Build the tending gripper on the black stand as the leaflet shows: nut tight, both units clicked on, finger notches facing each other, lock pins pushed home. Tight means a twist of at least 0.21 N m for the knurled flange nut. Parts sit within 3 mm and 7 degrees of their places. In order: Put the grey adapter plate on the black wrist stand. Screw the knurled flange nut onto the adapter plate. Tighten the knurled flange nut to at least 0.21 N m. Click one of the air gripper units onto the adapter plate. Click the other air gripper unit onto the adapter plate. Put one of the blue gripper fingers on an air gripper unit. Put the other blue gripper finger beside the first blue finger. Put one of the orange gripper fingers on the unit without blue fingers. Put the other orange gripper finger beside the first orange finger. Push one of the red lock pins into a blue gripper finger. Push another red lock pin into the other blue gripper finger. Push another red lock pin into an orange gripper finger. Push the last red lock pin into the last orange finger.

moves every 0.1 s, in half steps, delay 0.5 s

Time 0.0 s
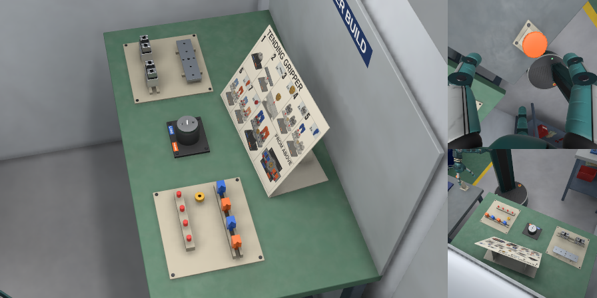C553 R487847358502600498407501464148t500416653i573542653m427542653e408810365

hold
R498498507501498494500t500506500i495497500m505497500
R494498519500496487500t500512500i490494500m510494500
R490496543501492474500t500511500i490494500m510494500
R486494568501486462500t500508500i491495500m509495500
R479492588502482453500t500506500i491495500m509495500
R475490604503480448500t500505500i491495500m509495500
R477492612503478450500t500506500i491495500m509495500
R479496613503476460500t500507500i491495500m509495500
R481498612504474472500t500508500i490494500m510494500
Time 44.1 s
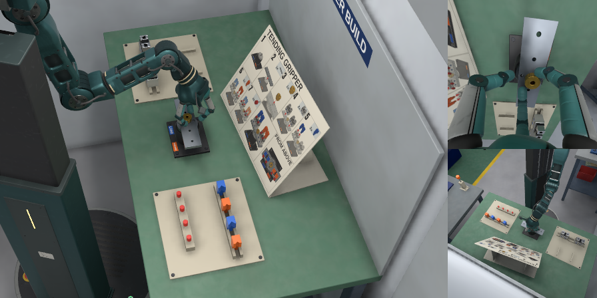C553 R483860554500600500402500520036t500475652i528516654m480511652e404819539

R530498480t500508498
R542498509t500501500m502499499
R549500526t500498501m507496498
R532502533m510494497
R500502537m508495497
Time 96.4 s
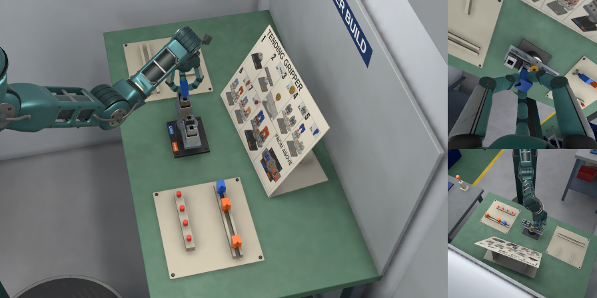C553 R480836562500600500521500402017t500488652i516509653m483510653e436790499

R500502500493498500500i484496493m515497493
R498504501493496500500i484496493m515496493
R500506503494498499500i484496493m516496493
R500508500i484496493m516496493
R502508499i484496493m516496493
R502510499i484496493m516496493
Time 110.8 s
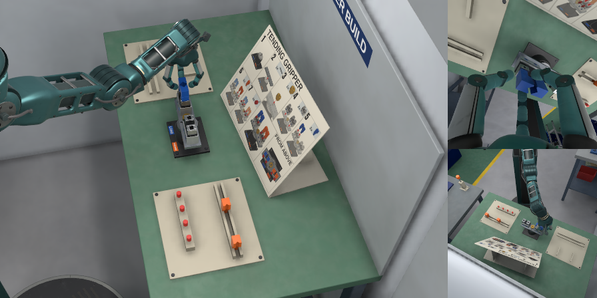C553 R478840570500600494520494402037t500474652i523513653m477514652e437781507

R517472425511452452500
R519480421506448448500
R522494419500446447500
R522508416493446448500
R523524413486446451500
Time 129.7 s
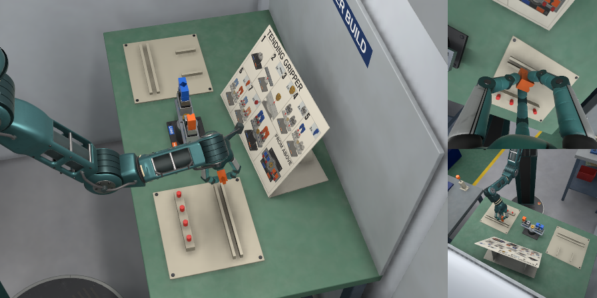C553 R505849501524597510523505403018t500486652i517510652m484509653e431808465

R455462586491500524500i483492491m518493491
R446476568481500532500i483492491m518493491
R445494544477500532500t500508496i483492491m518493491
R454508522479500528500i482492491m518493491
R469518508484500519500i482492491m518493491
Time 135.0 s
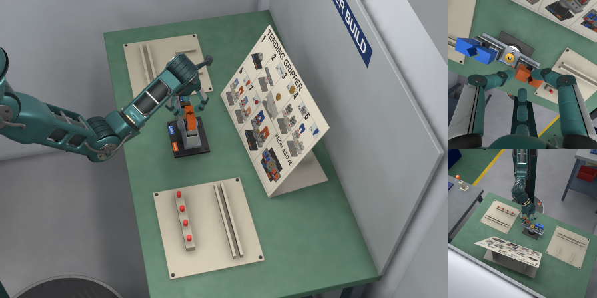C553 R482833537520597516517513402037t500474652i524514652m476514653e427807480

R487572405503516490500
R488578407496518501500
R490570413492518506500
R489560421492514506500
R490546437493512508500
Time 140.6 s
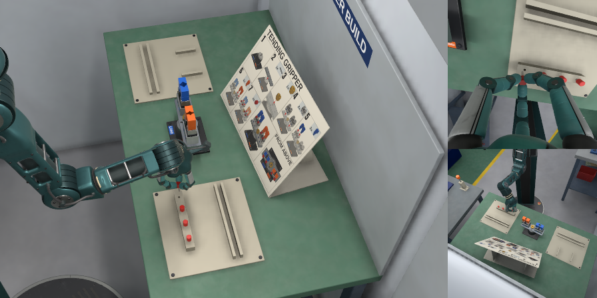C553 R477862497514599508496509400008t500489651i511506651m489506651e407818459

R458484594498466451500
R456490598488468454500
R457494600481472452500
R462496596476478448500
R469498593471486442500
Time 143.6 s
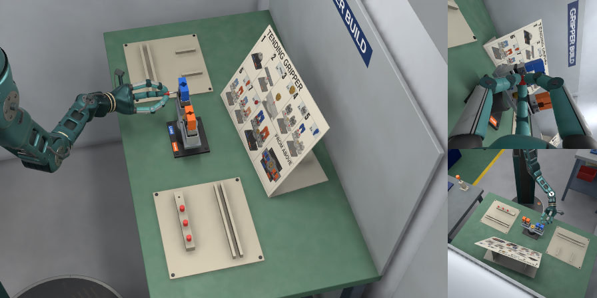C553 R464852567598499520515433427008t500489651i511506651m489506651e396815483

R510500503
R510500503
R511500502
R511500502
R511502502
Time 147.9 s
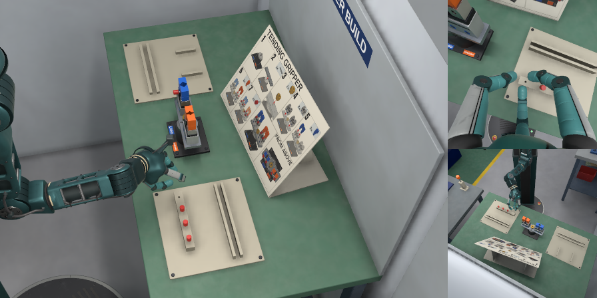C553 R475858490553582523508523403024t500480652i517510652m482510653e380820454

hold
hold
R503504500497500510500
R508508504493500520500
R516516505488500537500
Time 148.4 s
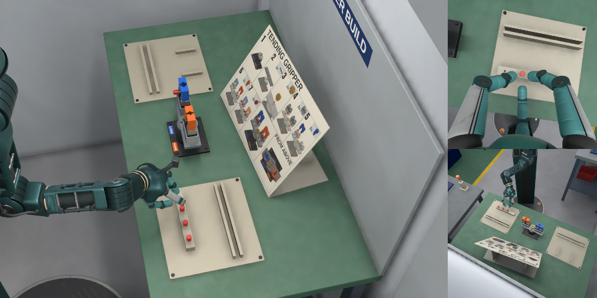C553 R476860480551585516494522403024t500480652i517510652m482510653e379819455

R522524506484500549500
R525528506484500552500
R519528506484500549500
R512528503489500536500
R507526502494500519500
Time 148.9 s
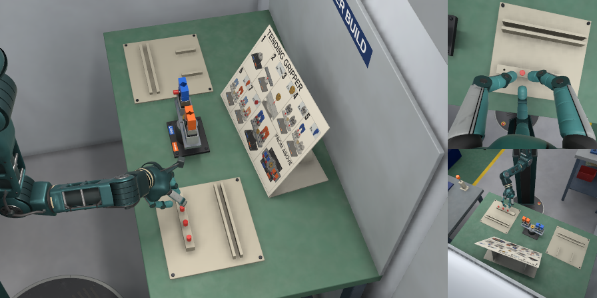C553 R477862480537592511491515402024t500480652i517510652m482510653e388820454

R501520502
R500514500
hold
hold
hold
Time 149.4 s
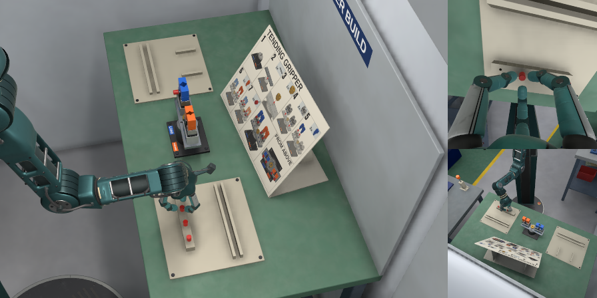C553 R480871481500600500488500401024t500480652i517510652m482510653e412817457

Rt500505500i496498500m505497500
hold
Rt500505500i496498500m505497500
Rt500504500i496498500m504498500
Rt500502499i497498499m504498498
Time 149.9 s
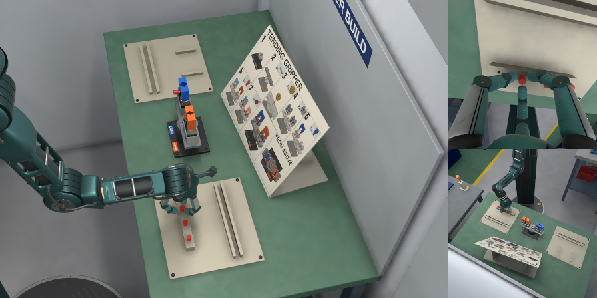C553 R480873481500600500488500401024t500480652i517510652m482510653e412817457

Rt500510494i487492492m514492491
Rt500518490i478488485m523487484
Rt500518490i478487485m522487484
Rt500519489i476486483m524486482
R500496500i476486482
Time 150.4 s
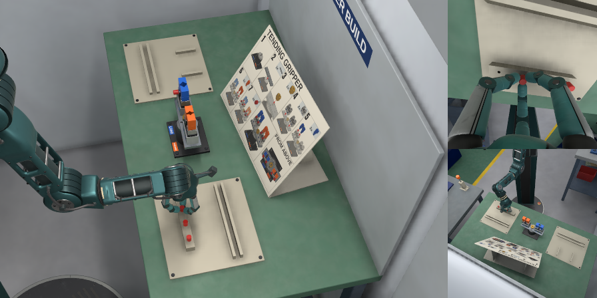C553 R480872481500600500488500401012t500486653i513507653m488507653e412817457

R500488500
R500480500i476486483
R500474500
R500468500
R500470500
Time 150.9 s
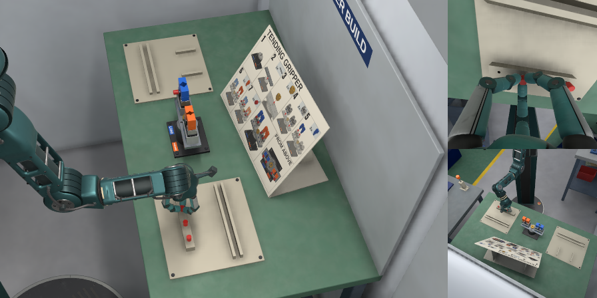C553 R480872481500600500488500401008t500488651i511507651m490506651e412817457

R500478500
R500488500
hold
hold
hold
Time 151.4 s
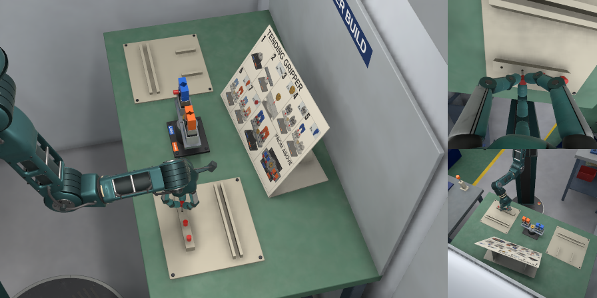C553 R480865481501600500488500401008t500488651i511506651m490506651e413817457

R499498508502498493500
R497494520508492484500
R494492535514484469500
R488490551516478455500
R480486570518472444500
R475484586516464438500
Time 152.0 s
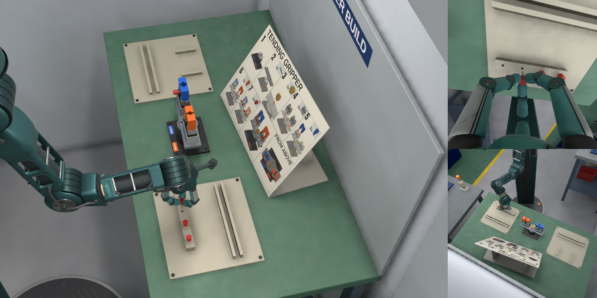C553 R480863481501600500488500401008t500488651i511506651m490506651e412817457

R465484596507460440500
R457486602498460444500
R450488607488464447500
R449492608480468447500
R451494609472474443500
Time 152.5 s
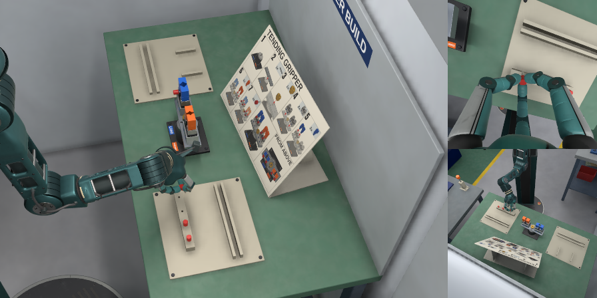C553 R478860496537591517512514402008t500488651i511506651m490506651e393820455

R459494603472480439500
R471492594476488438500
R481494582478494441500
R487494572484496445500
R494496565486498448500
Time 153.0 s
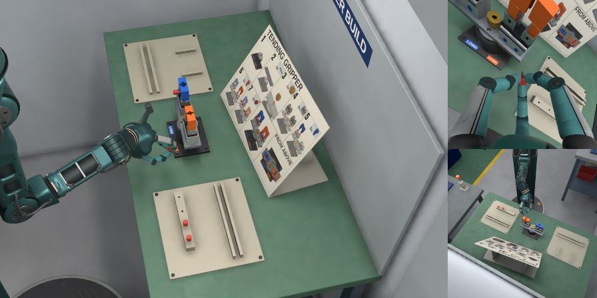C553 R467856525571565527545487412008t500488651i511506651m490506651e385820450

R499496558486500451500
R505496546488500461500
R512496533492500473500
R513498518496500485500
R511498504
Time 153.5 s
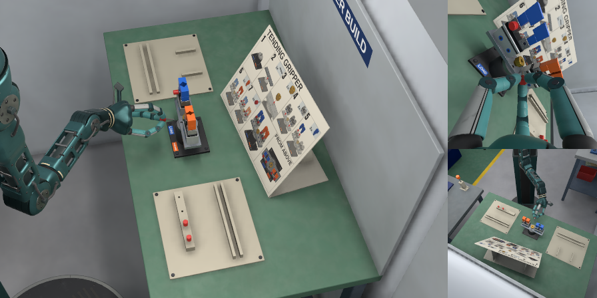C553 R462854548595523523532446422008t500488651i511506651m490506651e391820461

R507498500
hold
Ri476485482m523487483
hold
hold
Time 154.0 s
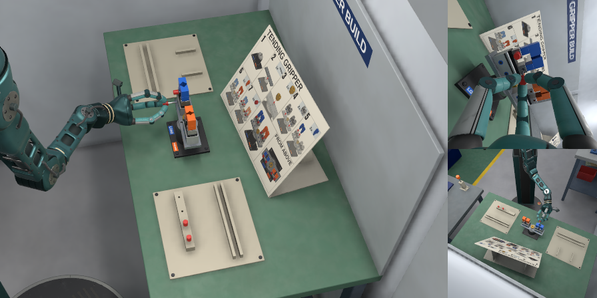C553 R464853557598498522515433427008t500488651i511506651m490506651e394818472

hold
R503500500
R506500501
R507500502
R510502503
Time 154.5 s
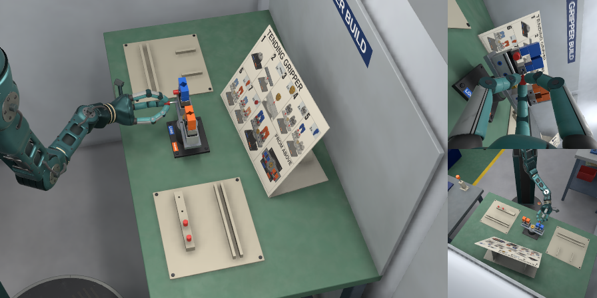C553 R465852557598499522515433427008t500488651i511506651m490506651e394818472

R511500502
R511500502
R510500503
R510500503
R510500503498502501500
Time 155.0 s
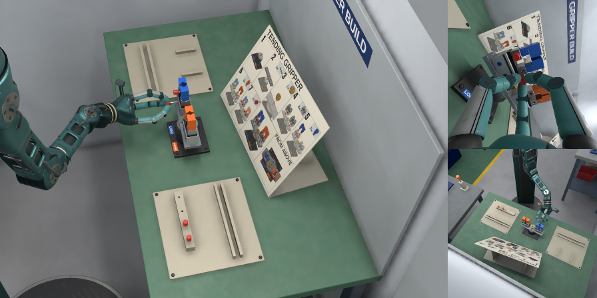C553 R466852558598499522515433427008t500488651i511506651m490506651e395818473

R511500502
R511500502
R511502502
R510500503
R510500503
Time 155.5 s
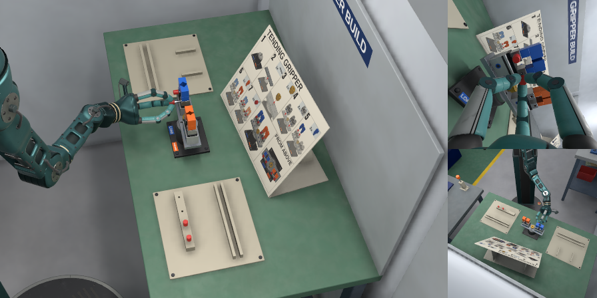C553 R469852558598499522515433427008t500488651i511506651m490506651e396817475

R511500502
R510500503
R507502502
hold
Rt500519488i475485481m524487483
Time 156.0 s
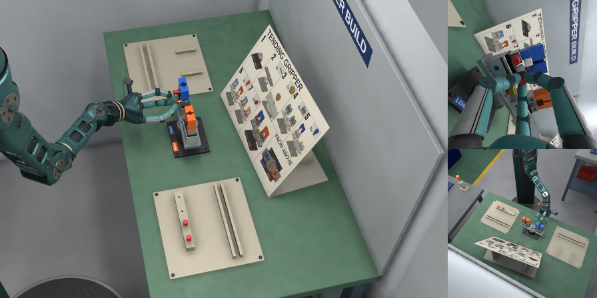C553 R471852559598499521515433427008t500488651i511506651m490506651e397817476

Ri475484481
Ri475484481
Rt500520488i474484480m525486482
hold
hold
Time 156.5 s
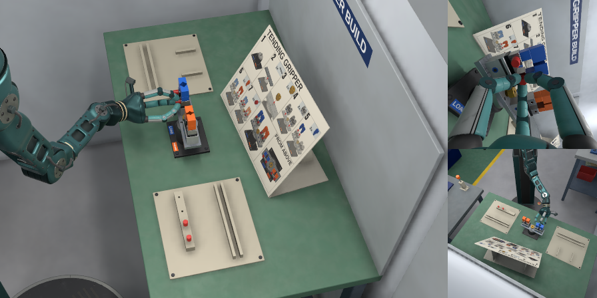C553 R473852559598499521515433427007t500489651i511506651m490506651e397817477

hold
Rt500517491i478486484m521488486
Rt500507496i490494494m509495495
Rt500499500i500500501m500500501
Ri501500500m499500500
Rt500499500i501501500m499501500
Rt500498499i501501499m498501499
Rt500496500i502501500m497502500
Ri502501499m496502500
R500500500t500496501
Rm496502501
hold
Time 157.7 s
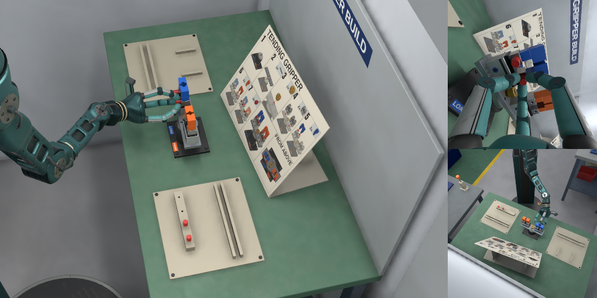C553 R473852559598499521515433427012t500487651i514508652m488507651e397817477

R500502500t500497501i500500501
R497502500m501500500
R489502496501500502500t500497501
R480502487502498506500t500497501
R481500472504500519500m499500500
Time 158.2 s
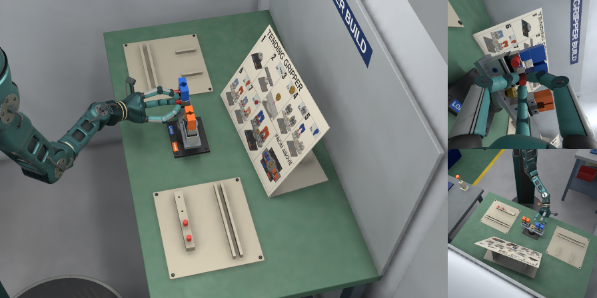C553 R473852559598499521515433427017t500484650i515509651m485509651e397817477

R482500453508500531500t500499501i501501500m498501501
R490500443510500540500
R498502437512502546500i502501501m498501501
R505502434516504551500
R510504420519506558500t500499500
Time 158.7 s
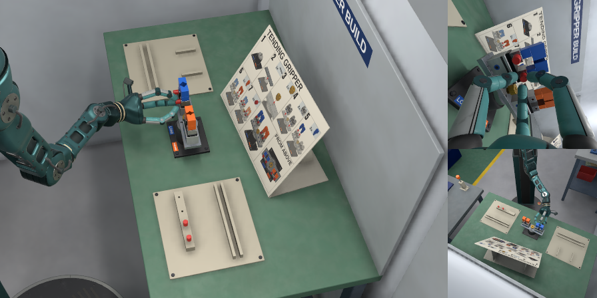C553 R470853557598503521518434427019t500481651i516509652m485509651e395818471

R512506406522510563500
R516504398524514562500
R520504393526518555500
R523506390526522545500
R525508389522526536500
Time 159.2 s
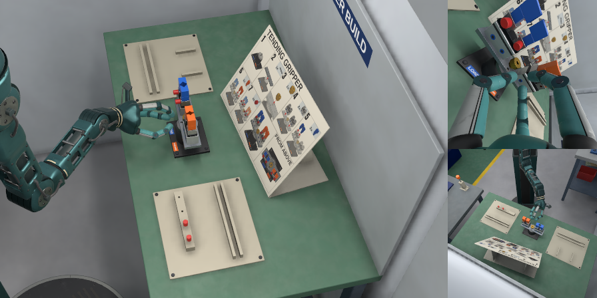C553 R469854540588541522540457419023t500480652i517510652m483510652e389820455

R525510389519530528500
R525510389516534521500
R521512387510538517500
R516512388505538516500
R512512399501536514500
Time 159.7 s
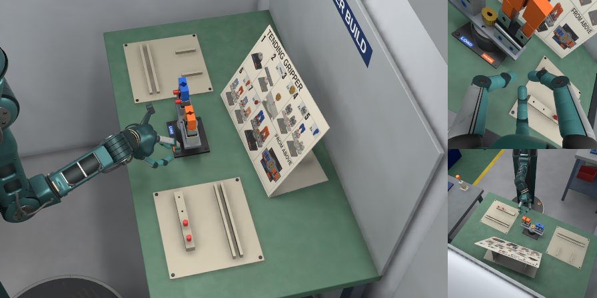C553 R472856511562574526539500408024t500479652i517510653m483510652e383820452

R509512416497532512500
R504512442497522510500
R502506463498514507500
R502504483497508502500
hold
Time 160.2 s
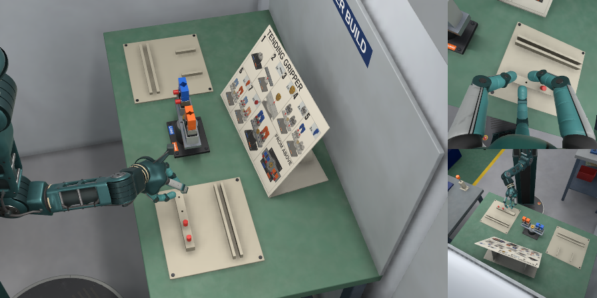C553 R477858480555581518508516402024t500479652i517510653m483510652e381820455

hold
R498500501
R500500500500500503500
R504504499498500511500
R511510502497500522500
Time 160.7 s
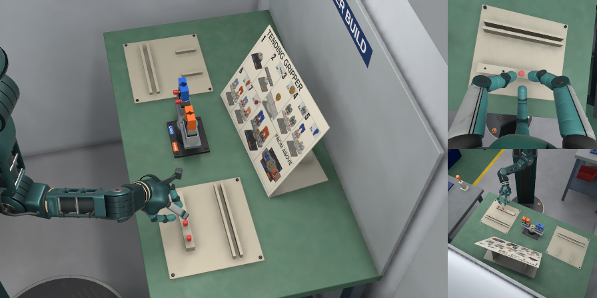C553 R478860468553585509492515401024t500479652i517510653m483510652e381820455

R517518502494500539500
R521524504491500552500
R524528505491500554500
R520530503492500549500
R513528500495500534500
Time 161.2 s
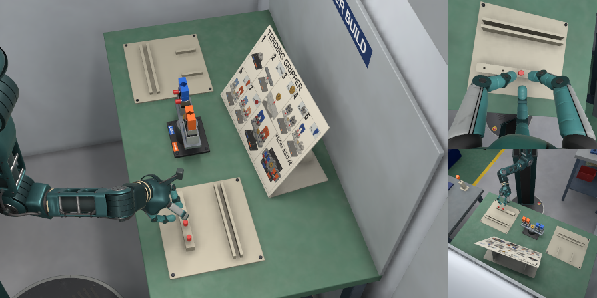C553 R479861469545589507491513401024t500479652i517510653m483510652e386820455

R506526501499500518500
R501520502498500507500
R500514500498500501500
hold
hold
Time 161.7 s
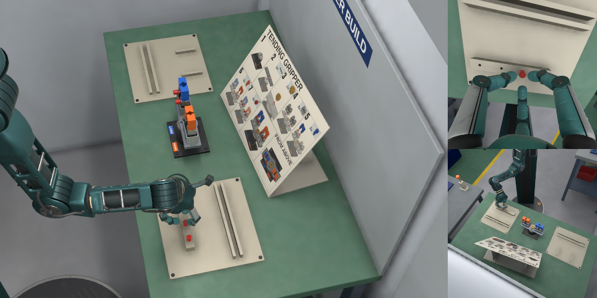C553 R483869469505600501488501401024t500479652i517510653m483510652e413817454

hold
hold
Rt500503500i497498500m503498500
Rt500504500i496497500m504498500
Rt500504500i495497500m504498500
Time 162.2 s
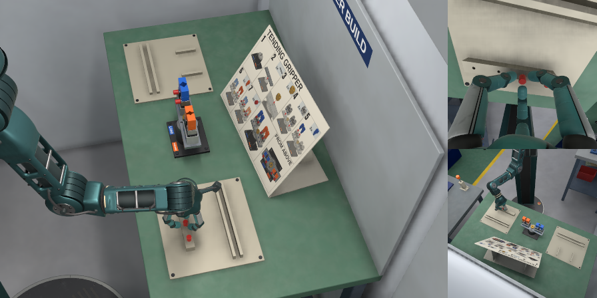C553 R483873469499600500488500401024t500479652i517510653m483510652e415816454

Rt500504500i495497500m504498500
Rt500504500m504498500
Rt500501500i498499499m501499499
Rt500509495i486492491m513492492
Rt500518490i476486483m523487484
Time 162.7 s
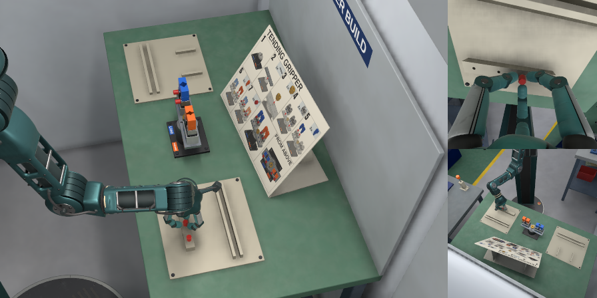C553 R483873469500600500488500401016t500483652i514508653m486508652e415816454

Rt500519488i475486481m525486482
R500496500t500519488i475486481m525486481
R500492500t500519489
R500484500t500520488i474485480m526485480
R500476500i473484479m527484479
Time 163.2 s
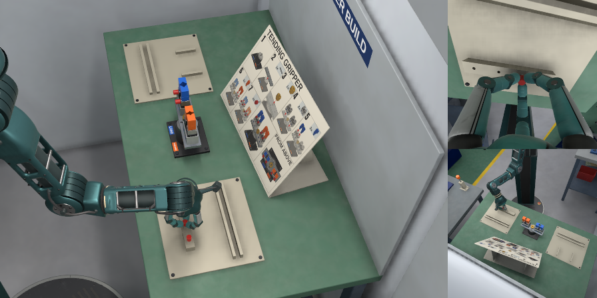C553 R483873469500600500488500401008t500487651i510506651m489506651e415816454

R500470500t500521487
R500468500
R500476500
R500484500
hold
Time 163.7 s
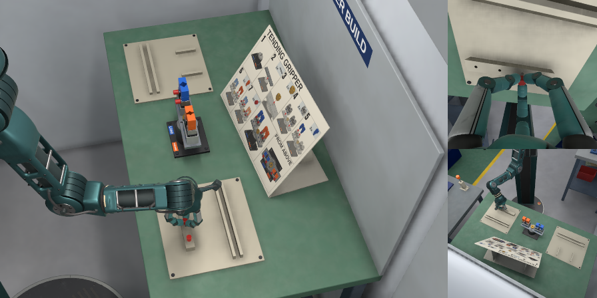C553 R483869469500600500488500401007t500487651i510506651m489506651e415816454

hold
R500500503
R499498508502496493500
R496494515507492482500
R489490528510486467500
